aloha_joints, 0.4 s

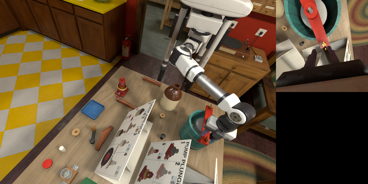R joints 18 104 -94 70 -76 91 64, 836 181 1018, 0 0 -100, 22 98 0, 38. Torso joints 662. Base. Camera 1208 -119 1613, -62 -14 -77, -35 93 11
[0.322, 1.809, -1.636, 1.219, -1.324, 1.594, 1.109, 0.35, 0.662, 0.000, 0.000, 0.000]

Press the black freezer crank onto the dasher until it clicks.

[0.345, 1.814, -1.572, 1.174, -1.345, 1.665, 0.278, 0.44, 0.662, 0.000, 0.000, 0.000]
